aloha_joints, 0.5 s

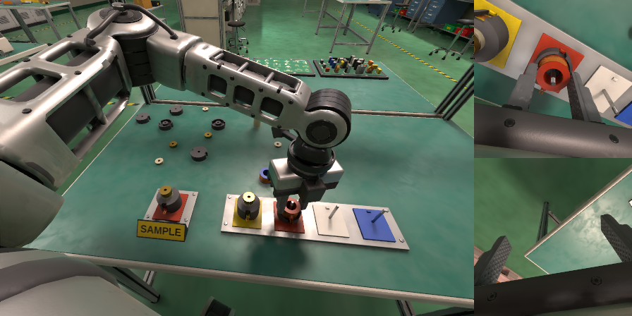R joints 41 107 -6 114 -61 115 -145, 250 -420 281, 0 1 -100, 20 98 1, 110. L joints 99 19 -102 110 95 -78 -57, 358 17 52, 0 0 -100, 55 -83 0, 38. Torso joints 325. Base. Head 24 45. Camera 115 33 401, 65 29 -70, 41 -91 0
[1.723, 0.325, -1.788, 1.912, 1.650, -1.368, -0.991, 0.34, 0.719, 1.871, -0.113, 1.991, -1.059, 2.015, -2.529, 1.00, 0.325, 0.000, 0.000, 0.000, 0.417, 0.779]

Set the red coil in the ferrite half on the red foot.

[1.707, 0.322, -1.800, 1.909, 1.630, -1.356, -0.988, 0.32, 0.718, 1.871, -0.112, 1.990, -1.059, 2.015, -2.529, 1.00, 0.325, 0.000, 0.000, 0.000, 0.415, 0.778]
